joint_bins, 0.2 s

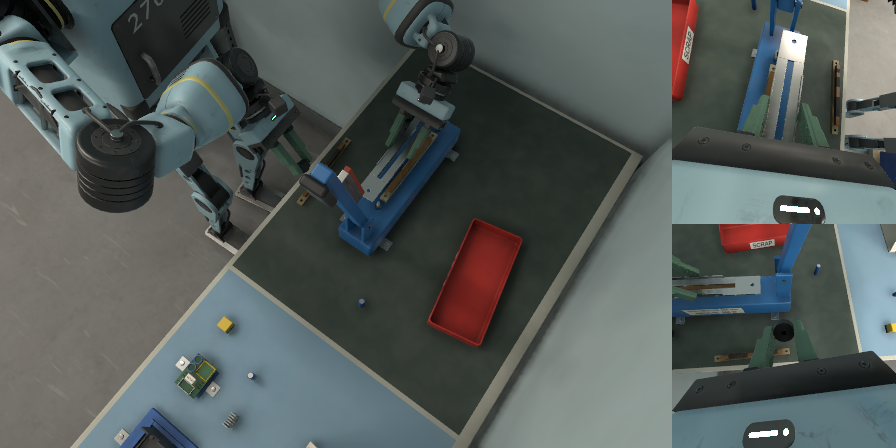R joints 104 21 -120 125 -142 88 -70, 429 -98 176, 69 -12 -71, 2 -98 18, 26. L joints 67 17 -54 53 -87 75 -76, 567 64 119, -6 -70 -71, -100 9 0, 42. Torso joints 510. Base. Camera 773 -463 1055, -23 31 -92, 85 52 -4

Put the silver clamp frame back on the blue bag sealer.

128 128 128 128 128 128 128 0 138 113 129 90 130 131 107 74 128 128 128 128
